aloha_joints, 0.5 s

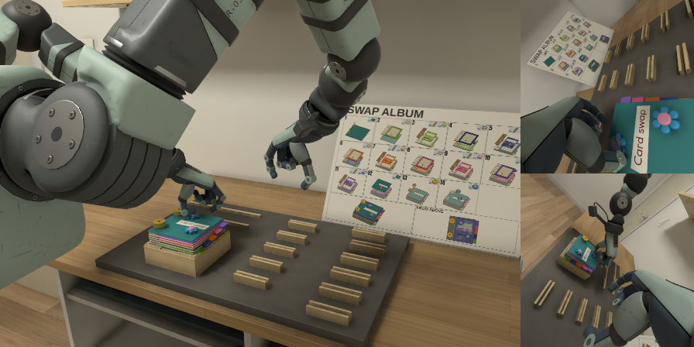R joints 151 22 -14 113 -31 -32 -76, 442 -230 206, 0 2 -100, 35 94 2, 41, tips 13 3 98, 13 76 98, 5 37 62, -9 34 55. L joints 116 10 47 110 25 18 -37, 469 -20 92, 1 0 -100, -76 65 0, 16, tips 13 -20 87, 14 -60 91, 5 -36 62, -8 -34 56. Torso joints 711. Base. Camera -209 -526 470, 83 45 -33, 46 -88 -3
[2.023, 0.179, 0.819, 1.913, 0.436, 0.310, -0.644, 0.20, 0.013, -0.020, 0.087, 0.014, -0.060, 0.091, 0.005, -0.036, 0.062, -0.008, -0.034, 0.056, 2.641, 0.388, -0.249, 1.964, -0.545, -0.560, -1.323, 0.50, 0.013, 0.003, 0.098, 0.013, 0.076, 0.098, 0.005, 0.037, 0.062, -0.009, 0.034, 0.055, 0.711, 0.000, 0.000, 0.000]

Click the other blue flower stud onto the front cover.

[2.032, 0.181, 0.817, 1.925, 0.435, 0.312, -0.640, 0.26, 0.016, -0.014, 0.094, 0.014, -0.060, 0.091, 0.005, -0.036, 0.062, -0.008, -0.034, 0.056, 2.648, 0.387, -0.251, 1.967, -0.545, -0.563, -1.322, 0.51, 0.013, 0.002, 0.097, 0.013, 0.076, 0.098, 0.005, 0.037, 0.062, -0.009, 0.034, 0.055, 0.710, 0.000, 0.000, 0.000]
